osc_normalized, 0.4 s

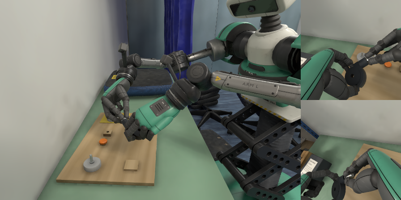R 682 136 152, -25 82 -51, 95 12 -28, 1, tips 14 37 124, 24 51 126, 6 55 126, -10 43 56, -22 42 51. L 643 184 125, 22 -45 -86, -91 -42 -1, 36, tips 13 -20 124, 23 -71 125, 6 -70 125, -10 -43 56, -22 -42 51. Camera 707 638 412, -20 -90 -39, -98 22 -2

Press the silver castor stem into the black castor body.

[-0.049, 0.132, -0.079, 0.000, 0.000, 0.000, 0.99, 0.000, 0.012, -0.001, 0.000, 0.000, 0.000, 0.000, 0.000, 0.000, 0.000, 0.000, 0.000, 0.000, 0.000, 0.000, 0.000, 0.000, 0.000, 0.000, 0.000, 0.000, 0.58, 0.003, -0.023, -0.008, -0.003, 0.011, -0.005, 0.002, 0.005, -0.006, 0.000, 0.000, 0.000, 0.000, 0.000, 0.000]
